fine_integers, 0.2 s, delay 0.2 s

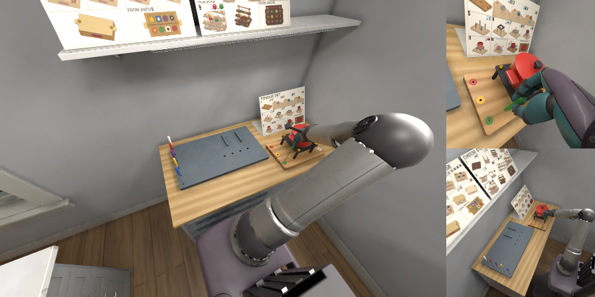R 376 -477 223, 11 -3 -99, 61 -79 9, 4, tips 15 36 124, 24 55 126, 6 55 126, -10 39 60, -21 40 56. Base. Camera 12 121 833, 60 -26 -76, -39 -92 0
37571,-47742,22336,29057,10035,1480,413,1492,3615,12395,2377,5511,12551,581,5546,12561,-982,3857,6017,-2112,3997,5576,0,0,0

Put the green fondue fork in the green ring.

37257,-48152,21458,29053,10034,1476,0,1588,4596,12081,2232,4915,12342,622,4964,12312,-994,3850,5966,-2053,4006,5593,-2,3,-1
